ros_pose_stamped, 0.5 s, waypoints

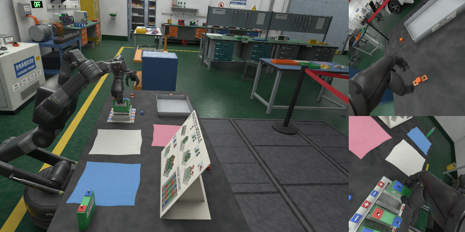R 452 9 938, -1 15 -99, 4 -99 -15, 23, tips 15 28 124, 24 66 125, 6 66 125, -10 43 56, -22 42 51. L 477 451 900, 0 -1 -100, -99 -12 0, 49, tips 15 -15 124, 24 -79 125, 6 -79 125, -10 -41 66, -21 -39 59. Base. Camera 675 -1367 1513, 9 90 -44, 100 -6 8
right_pose: {position: {x: 0.4516, y: 0.0087, z: 0.9380}, orientation: {x: -0.997, y: -0.021, z: 0.003, w: 0.076}}
right_gripper: {position: 0.0226}
right_thumb: {thumb_x: 0.0151, thumb_y: 0.0283, thumb_z: 0.1240}
right_index: {index_x: 0.0236, index_y: 0.0658, index_z: 0.1249}
right_middle: {middle_x: 0.0060, middle_y: 0.0660, middle_z: 0.1251}
right_ring: {ring_x: -0.0101, ring_y: 0.0431, ring_z: 0.0558}
right_little: {little_x: -0.0218, little_y: 0.0419, little_z: 0.0512}
left_pose: {position: {x: 0.4772, y: 0.4509, z: 0.9001}, orientation: {x: 0.750, y: -0.662, z: 0.001, w: 0.003}}
left_gripper: {position: 0.0492}
left_thumb: {thumb_x: 0.0145, thumb_y: -0.0147, thumb_z: 0.1240}
left_index: {index_x: 0.0239, index_y: -0.0789, index_z: 0.1251}
left_middle: {middle_x: 0.0062, middle_y: -0.0790, middle_z: 0.1248}
left_ring: {ring_x: -0.0098, ring_y: -0.0407, ring_z: 0.0656}
left_little: {little_x: -0.0215, little_y: -0.0391, little_z: 0.0592}
base: {forward: 0.0000, left: 0.0000, turn_left: 0.000}

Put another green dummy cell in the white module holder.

right_pose: {position: {x: 0.4479, y: 0.0431, z: 0.9284}, orientation: {x: -0.997, y: -0.019, z: 0.001, w: 0.075}}
right_gripper: {position: 0.0079}
right_thumb: {thumb_x: 0.0172, thumb_y: 0.0461, thumb_z: 0.1182}
right_index: {index_x: 0.0225, index_y: 0.0566, index_z: 0.1222}
right_middle: {middle_x: 0.0056, middle_y: 0.0566, middle_z: 0.1215}
right_ring: {ring_x: -0.0104, ring_y: 0.0425, ring_z: 0.0557}
right_little: {little_x: -0.0213, little_y: 0.0414, little_z: 0.0516}
left_pose: {position: {x: 0.4769, y: 0.4511, z: 0.9002}, orientation: {x: 0.750, y: -0.662, z: 0.002, w: 0.003}}
left_gripper: {position: 0.0495}
left_thumb: {thumb_x: 0.0146, thumb_y: -0.0145, thumb_z: 0.1240}
left_index: {index_x: 0.0239, index_y: -0.0787, index_z: 0.1251}
left_middle: {middle_x: 0.0062, middle_y: -0.0791, middle_z: 0.1247}
left_ring: {ring_x: -0.0098, ring_y: -0.0408, ring_z: 0.0654}
left_little: {little_x: -0.0213, little_y: -0.0391, little_z: 0.0592}
